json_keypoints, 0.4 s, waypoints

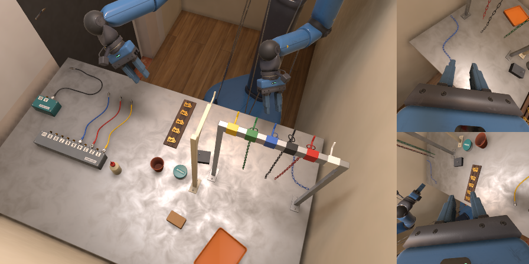R 699 -122 279, -9 64 -77, 62 -57 -54, 36. L 423 292 155, 42 55 -72, 82 -57 4, 36. Base. Camera 1061 459 1119, -35 -30 -89, -65 76 0
{"right": {"points": [709.6, -198.4, 370.9, 682.1, -106.0, 294.2, 716.5, -137.6, 264.0]}, "left": {"points": [372.8, 226.2, 242.3, 445.7, 276.2, 156.5, 400.1, 307.9, 154.2]}, "base": [0.0, 0.0, 0.000]}

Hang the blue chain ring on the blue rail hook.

{"right": {"points": [709.7, -198.6, 370.7, 682.2, -106.3, 294.0, 716.7, -137.9, 263.8]}, "left": {"points": [357.8, 251.9, 158.7, 418.7, 293.4, 59.9, 372.5, 324.4, 60.2]}, "base": [0.1, -0.1, 0.000]}
